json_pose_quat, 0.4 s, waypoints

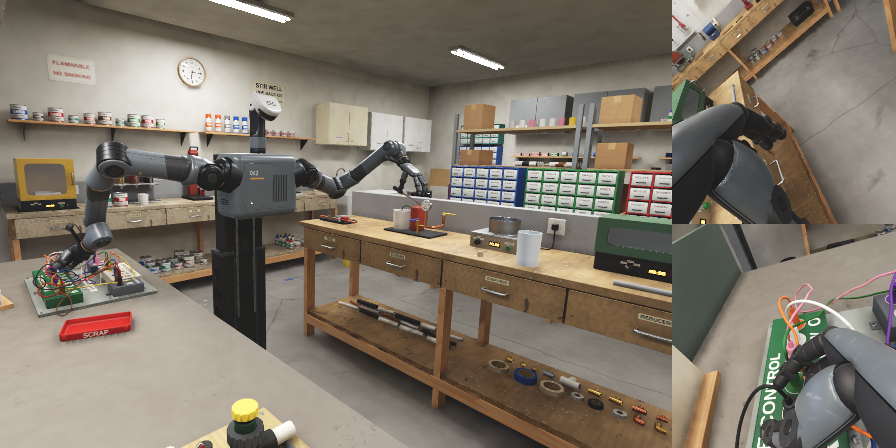R -284 -657 79, -4 -77 -64, -96 20 -19, 19, tips 18 20 123, 26 69 124, 6 43 76, -13 40 67. L 335 636 355, 0 0 -100, -100 0 0, 96, tips 17 13 122, 29 -106 123, 6 -107 125, -18 -107 121. Base. Camera 1392 -838 503, -71 68 -17, 69 73 2
{"right": {"position": [-0.284, -0.657, 0.079], "rotation": [0.269, 0.539, -0.727, 0.329], "gripper": 0.019, "thumb": [0.018, 0.020, 0.123], "index": [0.026, 0.069, 0.124], "middle": [0.006, 0.043, 0.076], "ring": [-0.013, 0.040, 0.067]}, "left": {"position": [0.335, 0.636, 0.355], "rotation": [0.001, 0.707, -0.707, -0.001], "gripper": 0.096, "thumb": [0.017, 0.013, 0.122], "index": [0.029, -0.106, 0.123], "middle": [0.006, -0.107, 0.125], "ring": [-0.018, -0.107, 0.121]}, "base": [0.000, 0.000, 0.000]}

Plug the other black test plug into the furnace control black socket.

{"right": {"position": [-0.289, -0.656, 0.079], "rotation": [0.268, 0.537, -0.729, 0.330], "gripper": 0.050, "thumb": [0.016, 0.006, 0.123], "index": [0.029, 0.102, 0.122], "middle": [0.006, 0.043, 0.075], "ring": [-0.013, 0.041, 0.066]}, "left": {"position": [0.333, 0.635, 0.356], "rotation": [0.000, 0.707, -0.707, 0.000]}, "base": [0.000, 0.000, -0.001]}
